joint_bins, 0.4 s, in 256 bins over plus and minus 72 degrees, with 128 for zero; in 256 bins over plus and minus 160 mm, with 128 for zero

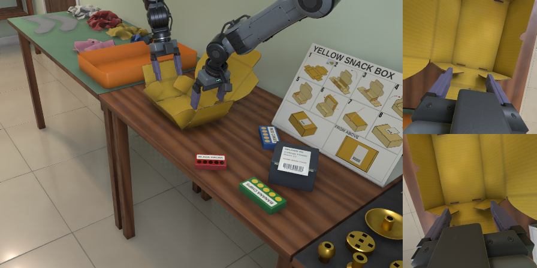R joints 37 46 -112 111 -16 -40 32, 169 -116 94, 4 31 -95, 100 -2 4, 94. L joints 27 51 -98 110 -22 -37 23, 175 134 93, 2 -32 -95, -100 3 -3, 78. Torso joints 636. Base. Camera -537 -1030 666, 51 68 -52, 81 -58 4

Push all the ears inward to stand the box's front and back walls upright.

127 124 129 125 128 126 129 82 127 123 128 125 128 125 128 84 128 128 128 128
